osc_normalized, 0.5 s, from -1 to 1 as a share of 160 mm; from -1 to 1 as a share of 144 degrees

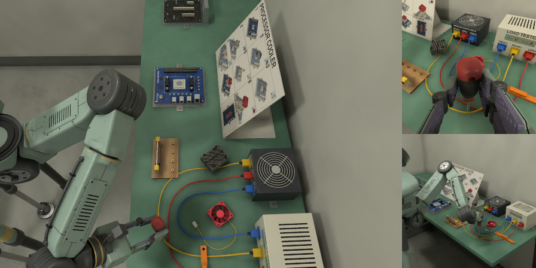R 584 -178 967, 74 39 -55, 47 -88 0, 33. Camera 668 -338 1745, 5 48 -87, 100 -4 3

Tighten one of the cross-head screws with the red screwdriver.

[0.005, 0.000, -0.051, -0.023, 0.041, 0.001, 0.53]
